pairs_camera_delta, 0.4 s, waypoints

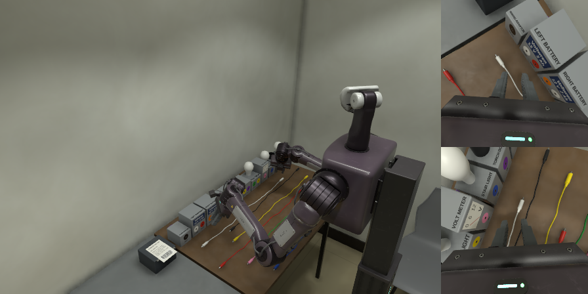R 338 135 1937, 7 55 83, 97 17 -19, 24. L -30 334 1549, -47 78 41, -19 -55 82, 26. Base. Camera 1132, -1 -88 -47

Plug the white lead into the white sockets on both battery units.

R: position x=+18 y=+9 z=+48 rotation rx=-6.5 ry=+15.8 rz=+8.1 | L: position x=-26 y=+41 z=-7 rotation rx=-1.6 ry=-20.8 rz=-18.3 grip=-4 | base forward=-1 left=+1 turn_left=+0.0
